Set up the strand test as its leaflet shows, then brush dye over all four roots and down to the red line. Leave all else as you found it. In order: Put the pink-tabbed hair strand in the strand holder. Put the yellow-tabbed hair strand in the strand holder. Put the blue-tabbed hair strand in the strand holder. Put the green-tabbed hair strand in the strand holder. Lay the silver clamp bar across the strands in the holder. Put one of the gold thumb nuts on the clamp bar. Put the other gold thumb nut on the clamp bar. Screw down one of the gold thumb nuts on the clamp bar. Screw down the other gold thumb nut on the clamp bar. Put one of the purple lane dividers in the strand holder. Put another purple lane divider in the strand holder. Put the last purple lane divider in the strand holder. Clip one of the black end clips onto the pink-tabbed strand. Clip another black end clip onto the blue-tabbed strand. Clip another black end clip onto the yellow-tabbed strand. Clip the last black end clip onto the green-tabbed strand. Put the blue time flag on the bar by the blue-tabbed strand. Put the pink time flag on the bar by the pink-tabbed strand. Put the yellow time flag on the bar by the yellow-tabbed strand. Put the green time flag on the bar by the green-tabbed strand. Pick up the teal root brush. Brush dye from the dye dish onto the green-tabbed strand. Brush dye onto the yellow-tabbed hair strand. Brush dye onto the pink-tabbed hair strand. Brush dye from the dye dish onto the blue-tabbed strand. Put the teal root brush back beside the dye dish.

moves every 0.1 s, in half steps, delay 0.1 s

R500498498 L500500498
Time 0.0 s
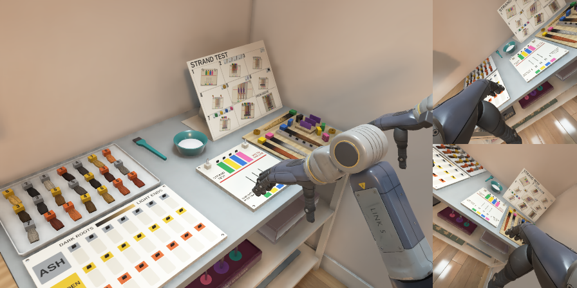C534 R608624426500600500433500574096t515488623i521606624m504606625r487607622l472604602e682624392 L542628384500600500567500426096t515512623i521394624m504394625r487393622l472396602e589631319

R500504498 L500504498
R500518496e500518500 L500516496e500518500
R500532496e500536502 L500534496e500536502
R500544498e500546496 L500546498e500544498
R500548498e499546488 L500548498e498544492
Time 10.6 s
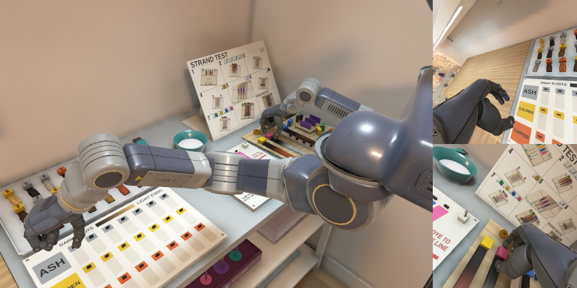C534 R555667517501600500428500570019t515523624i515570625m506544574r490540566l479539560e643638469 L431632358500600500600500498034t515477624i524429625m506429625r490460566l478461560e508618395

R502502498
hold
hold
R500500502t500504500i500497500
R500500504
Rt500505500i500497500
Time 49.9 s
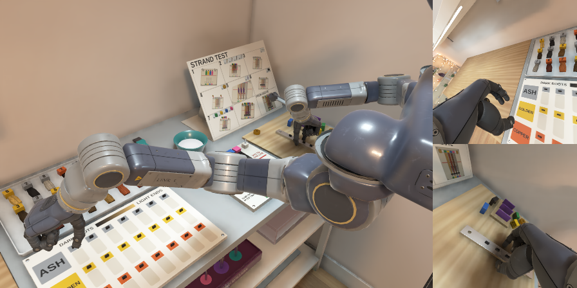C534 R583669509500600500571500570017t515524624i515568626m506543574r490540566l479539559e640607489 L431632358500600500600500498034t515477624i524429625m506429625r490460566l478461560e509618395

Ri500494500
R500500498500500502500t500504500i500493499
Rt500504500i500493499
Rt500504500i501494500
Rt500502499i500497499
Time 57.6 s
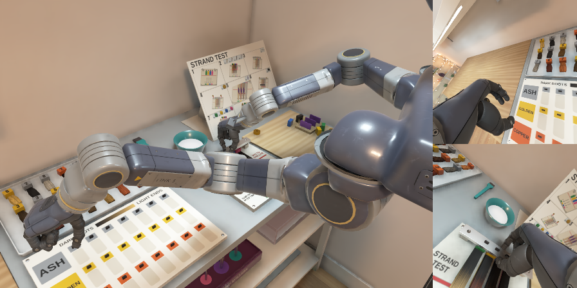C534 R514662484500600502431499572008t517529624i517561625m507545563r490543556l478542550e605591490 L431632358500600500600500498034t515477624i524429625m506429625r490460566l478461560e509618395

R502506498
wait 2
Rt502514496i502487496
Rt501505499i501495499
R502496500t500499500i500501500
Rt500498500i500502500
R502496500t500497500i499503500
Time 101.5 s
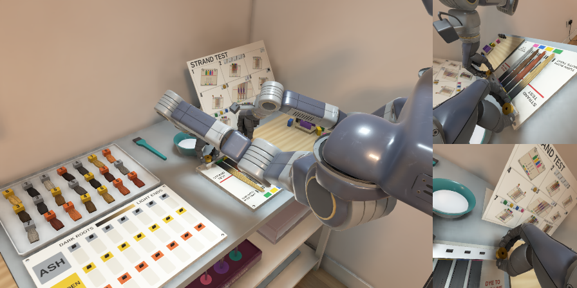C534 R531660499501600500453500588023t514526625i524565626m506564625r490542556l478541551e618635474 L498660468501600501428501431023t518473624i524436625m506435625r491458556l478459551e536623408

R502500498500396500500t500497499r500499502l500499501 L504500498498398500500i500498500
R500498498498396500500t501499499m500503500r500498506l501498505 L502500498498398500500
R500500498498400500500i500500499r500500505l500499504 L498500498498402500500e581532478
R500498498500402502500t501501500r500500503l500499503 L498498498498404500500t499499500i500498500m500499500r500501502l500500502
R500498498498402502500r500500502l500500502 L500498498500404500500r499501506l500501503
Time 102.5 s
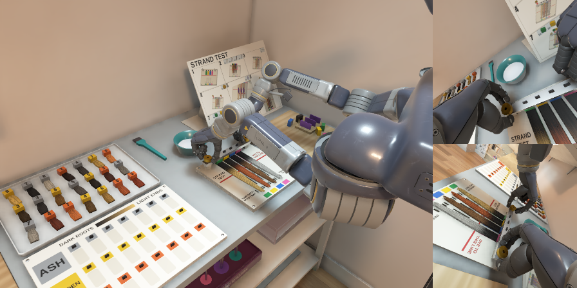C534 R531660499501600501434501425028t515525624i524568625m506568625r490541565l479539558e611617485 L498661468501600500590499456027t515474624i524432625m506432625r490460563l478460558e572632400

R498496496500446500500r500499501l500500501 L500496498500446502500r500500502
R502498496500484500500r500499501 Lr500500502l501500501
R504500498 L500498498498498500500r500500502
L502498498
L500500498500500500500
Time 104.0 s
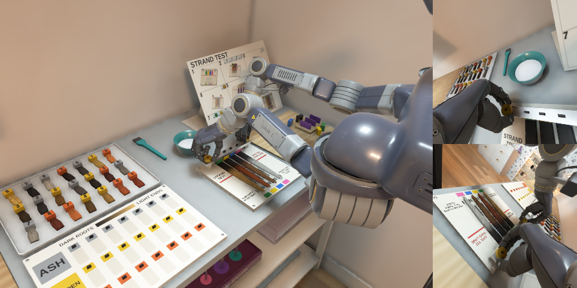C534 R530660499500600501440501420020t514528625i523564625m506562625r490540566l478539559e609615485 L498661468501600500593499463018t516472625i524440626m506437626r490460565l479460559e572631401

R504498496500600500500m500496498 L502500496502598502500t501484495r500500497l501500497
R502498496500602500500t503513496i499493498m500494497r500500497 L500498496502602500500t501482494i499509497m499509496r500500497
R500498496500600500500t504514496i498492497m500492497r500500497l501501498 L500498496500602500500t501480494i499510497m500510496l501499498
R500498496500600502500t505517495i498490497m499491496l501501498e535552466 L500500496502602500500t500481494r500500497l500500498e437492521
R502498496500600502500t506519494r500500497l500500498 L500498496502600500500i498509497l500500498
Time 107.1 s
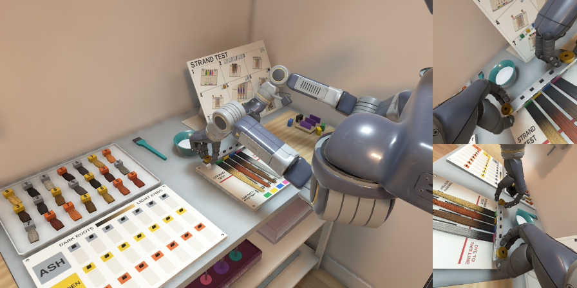C534 R530661499501600501415501447028t515525625i524568626m506568625r490540563l479538555e616621484 L498661468501600500573499432028t516475624i524432625m507432626r490460562l478460557e571634399

R500498496500408500500r500500502 L500496500498408502500r500500502l500500502
R500496496500446500500r500500502l501500502 L500496498498446502500r500500502
Rr500500502 L500496496500482502500r500500502
L502498498
R504500498500500500500l500501501 Lr500500501
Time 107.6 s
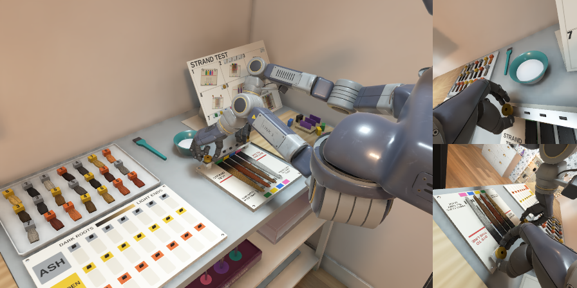C534 R530660499500600500454500411028t515525625i524568626m506568625r490540566l479538558e603612484 L498660468500600501598500479028t516475624i524432626m507432626r490460565l478461559e572630402

hold
hold
Rt500506500i500493500m500496501l500501501 Lt499495500i500505500m500506500
R500496496 L500496496500500498500
Ri500493500m500495500 Lt500495500i500506500m500506500
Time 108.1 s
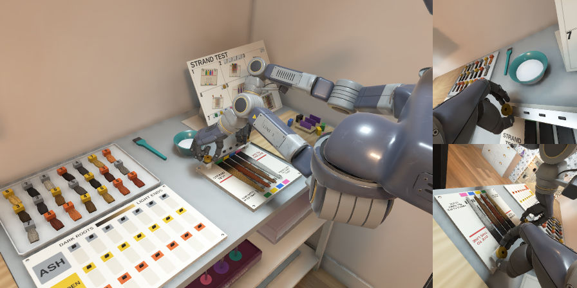C534 R530660499500600500454500411023t515527625i524565626m506566626r490540566l479539559e603612484 L498661468500600500598500479024t515473624i524434626m507435626r490460566l478461559e572630403

R500498496t500500499i500498499m500494499 L500500498t500501500i500506500m500501500
Rm500494499 Li500506500e502494504
R500500498502508500500t500503499i500496499m500499500 L500500496500508500500t500498500i500502500m500502499
R502500500502542500500t501512498i499493499m500498499r500500499l500500499e546526504 L502500496500542500500t501489498i499503499m499505498r500500499
R502500500500578500500t502520495i498490497m500495497r500500497l500500497 L502500496500578500500t501483496i499505498m499508497r500500497l501500497
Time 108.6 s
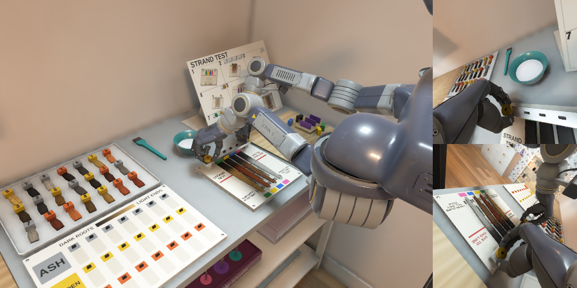C534 R530660499500600501448501414020t515527624i524563626m506561626r490540566l479539560e608615484 L498661468501600500596499472020t515473625i524439626m507437626r490460566l478461559e573630402

R504498498500594500500t503523493i498487496m499491496l501500497 L502500496500594500500t501481495i499508497m499509497
R502498498500596500500r500500497e579550484 L500500496502596500500t500481494i498510496m500510496r500500497
R500498496500596502500m499490496r500500497l501501498 L500500496502598500500t500480493i498511496m500511496r500500497l501499498
R500498496500598502500t505520494i497487496l501500498 L500498496502598500500i498510496m500510496l501499498
R500498496500598500500t506521494r500500497l500500498 L500498496502598500500r500500497l500500498e431486521
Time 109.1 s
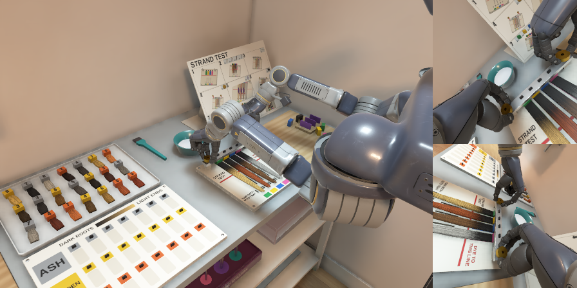C534 R530661499500600500401500487017t513530624i525562626m506561625r490540562l479540556e627629480 L499661468500600499538499408017t516471625i524440625m506438625r490460561l479460556e563634401

R500498496500596500500m500491496l500500498 L498498498502598500500r500499497l500500498
R500498496500598500500t506521493r500501497l500500498 L498498498502600500500
R500500496500602500500 L498498496502602500500i498509497r500499498l500499498e407460526
R500498496502602498500r500501498l500501498 L498498498502604498500
R498498496502598498500e430498493 L498498498502598498500
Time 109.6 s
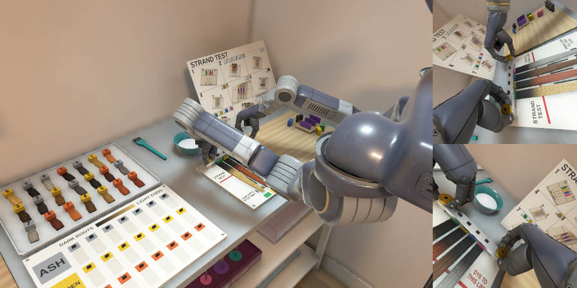C534 R531660499499600499432500573017t514530624i524562626m506561625r490541558l479540553e622635474 L499661468500600500447499415017t516471624i523440625m506438625r490459558l478459553e540625407

R498498496500590500500 L498498498502590498500t498479493m500508497r500499498l500499499
R498498496502560500500t506521493r500501499l500501499 L498498498502560500500
R498498496502524498500
L500498500500504500500r499498499l500500499
Rt507521493r499501499
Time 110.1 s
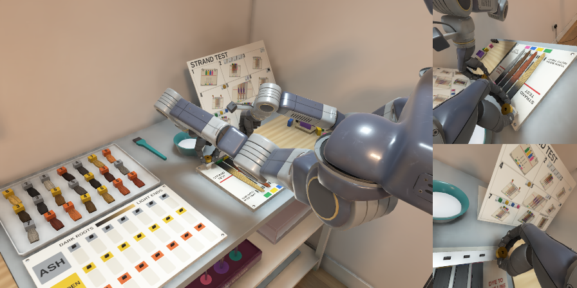C534 R531660499499600500480499598017t513530624i524562626m506561625r490542557l478542551e612634472 L499661467500600500410500455017t517471624i523439625m507438626r490458556l478458551e528617408

hold
Rt506518494i498489496m500493496 Lt497483495i499508498m499508497
Rt502508499i499495499m500497499r501500500 Lt499493498i500503499m500503499
R498496496500496498500t500499500i500501500m500501500 L498496500500496500500t500501500i500499500m500499500
R496498496500466498500t500498500i500502500m500502500 L500496500500468500500t500502500i499498500m500498500
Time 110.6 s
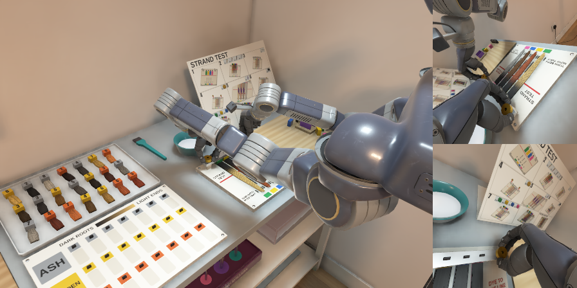C534 R531660499500600500479500598019t513528625i524563626m506562626r490542556l478542551e612634473 L498661467501600500411501455019t517472624i524438626m507437626r489457555l478458551e528617409

R498500498500430498500t500497500i500503500m500503500e555502512 L500498500500430500500t500503500i499497500m500497500e564546495
R502500498500408500500t500497500i500504500m500504500 L502500498500408500500t500503500i500497500m500496500
R502498498500398500500t501496500i500505500m500505500r500499504l500499503 L502500498498398500500t500503500
R500498498500396500500t501498499i499503499r499499504e549480520 L500500498498398500500t500501500i500498500e589542480
R500500500500400500500t501501500r500497505l501498506 L500498498500400500500
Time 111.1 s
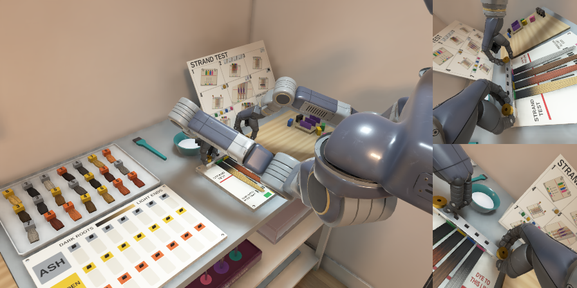C534 R530660499500600500413500549030t514523625i524568626m506568625r491541559l478541553e627633476 L498661468501600500474500403028t517476624i524434626m507432626r489457555l478458551e550630405

R500500500500402500500t501502500r500499505l500499503 L500498498500402500500t499499500i500498500m500499500r500500503l501502502
R500498498498402500500r500499504l500500503 L500498498498404500500r501502506l501502505e571516479
R498498498498402500500r499501503l500500502 L500498498498404500500r501503507l501501504
R498498498500402500500r500500502 L500500498500402500500t499499500r500501504l500501503
R498498496500400500500r500500502 L498500498500400500500r500500502l500501504e544484502
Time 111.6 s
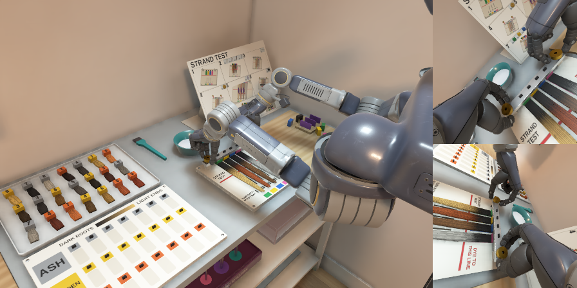C534 R530661499501600500409501459028t515525625i523569625m506569625r490540565l478540558e622623483 L498661468501600500563500423028t516475624i524432626m507432626r490459562l478460555e569635399

R500498496500398502500l501500501 L500498500498398500500r500500502
R500498496500402502500 L500498500498404502500r500500502l501500503
R500496496500438500500 L498496500498438502500r500500502
R500496496500478500500l500499501 Lr500500502
L502498496500496500500
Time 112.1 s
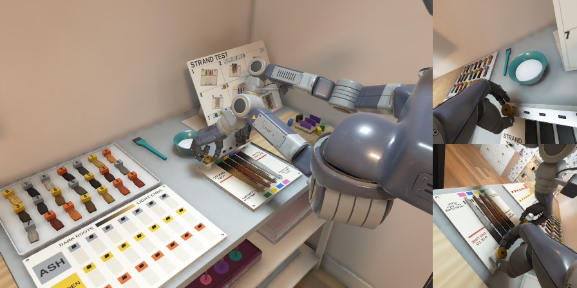C534 R530660499500600500454500411028t515525625i523569625m506569625r490540566l479540559e603612484 L498661468500600500598500478028t515475625i524432626m507432626r490459565l479461559e572629403

Lr500501501
hold
Rt500504500i500497500m500496500 Lt500496500i500505500m500505500
Rt500506500i500495500m500495500 Lt500494500i500506500m500506500
Rm500495500 L500498498i500507500m500506500
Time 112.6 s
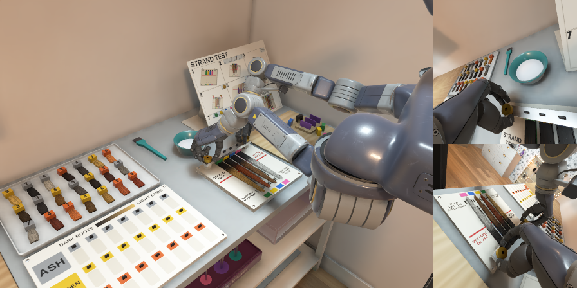C534 R530660499500600500454500411023t515527625i523566625m506566626r490540566l479539560e603612484 L498661468500600500598500478022t515473625i524436626m507435626r490460566l479461559e573629403

Rt500500499i500495500m500494500 Lt500500499i500507499m500507499
Ri500497500m500495500 L500500498t500498499i500503499m500503499
Rt500503499i500499499m500499499 Lt500490497i499504498m499505497r500500499
R500498498500504500500t501511498i500497499m500498498r500500499l500500499 L502498498500504500500t501481495i499506497m499507496r500500497l500500498
R502500498502538500500t502519495i499494498m500495497r500500497l501500497 L502498498500538500500t502476493i498509497m499510496
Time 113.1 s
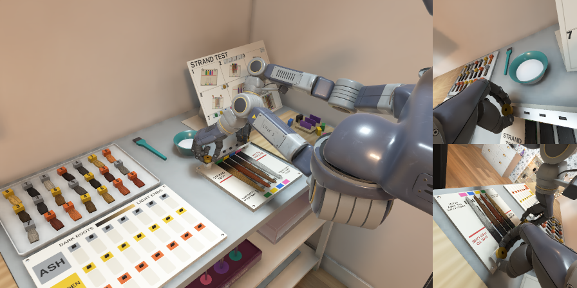C534 R530660499500600500453500412020t515528624i524564625m506562625r490540566l479539560e604612484 L498661468500600500597500477018t515472624i524439625m506437625r490460565l479461559e573629403

R502500498502576500500t502523493i499490497m500492496e580546502 L502500496500576500500r500500497l501500497
R502498496500592500500t503521494r500500497l501501497 L502498496500592500500m500510496r500500497
R500498496498596500500i498490497m499491497r500500497l501500497 L500498496502596500500t501480494i499510497r500500497l501499497
R500500496500598502500r500500497l500500498 L498500496502598500500m500511495r500500497e456506508
R500500494500598502500t505520494r500500497l500500498e545552468 L498500498502598500500
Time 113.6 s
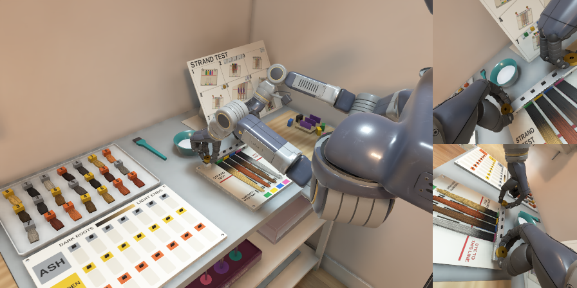C534 R530661499500600500403500476017t513530624i524563625m506561625r490540561l479539555e625625482 L498661468501600500548500412017t516471624i524440625m506437626r490460560l479460554e567634400

R500498496500598500500 L500500498500598500500t501479493i498509497r500499497l500500498
R500500496500598500500r500501497l500501498 L500498498500598500500
R498500496500598500500 L498498498502598500500
R498500496500600500500 L498500498502602500500r499499498l500499499e409460526
R498500496502604500500r499501498l500501499 L498498498500604498500
